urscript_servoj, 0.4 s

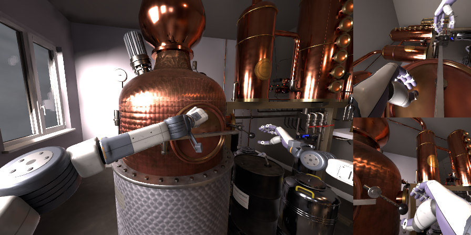R joints -51 105 52 80 107 12 25, 690 -529 1364, 89 33 -31, 43 -43 79, 61, tips 15 9 125, 21 85 125, 4 85 125, -12 85 122, -28 87 110. L joints 110 4 -87 68 -148 27 -153, 700 -187 1438, 91 -21 -36, -5 81 -59, 10, tips 14 -35 124, 21 -60 125, 4 -60 125, -12 -59 121, -28 -62 109. Torso joints 768. Base. Camera 137 -11 1541, 98 -11 -13, -11 -99 0
servoj([-0.8924, 1.8281, 0.8998, 1.3981, 1.8643, 0.2163, 0.4318]) # right
rq_move(93) # right
set_thumb([0.015, 0.009, 0.125]) # right
set_index([0.021, 0.085, 0.125]) # right
set_middle([0.004, 0.085, 0.125]) # right
set_ring([-0.012, 0.085, 0.122]) # right
set_little([-0.028, 0.087, 0.110]) # right
servoj([1.9282, 0.0658, -1.5226, 1.1937, -2.5916, 0.4657, -2.6782]) # left
rq_move(229) # left
set_thumb([0.014, -0.035, 0.124]) # left
set_index([0.021, -0.060, 0.125]) # left
set_middle([0.004, -0.060, 0.125]) # left
set_ring([-0.012, -0.059, 0.121]) # left
set_little([-0.028, -0.062, 0.109]) # left
set_torso([0.768])
set_base([0.000, 0.000, 0.0000])

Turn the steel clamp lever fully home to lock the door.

servoj([-0.9570, 2.0423, 0.7526, 1.2157, 1.8434, 0.3807, 0.6115]) # right
rq_move(134) # right
set_thumb([0.015, 0.016, 0.125]) # right
set_index([0.021, 0.076, 0.125]) # right
set_middle([0.004, 0.076, 0.125]) # right
set_ring([-0.012, 0.076, 0.122]) # right
set_little([-0.028, 0.080, 0.110]) # right
servoj([1.9269, 0.0604, -1.5328, 1.1669, -2.5740, 0.4461, -2.6888]) # left
rq_move(254) # left
set_thumb([0.015, -0.041, 0.122]) # left
set_index([0.021, -0.056, 0.124]) # left
set_middle([0.004, -0.058, 0.125]) # left
set_ring([-0.012, -0.061, 0.122]) # left
set_base([0.000, 0.000, 0.0002])
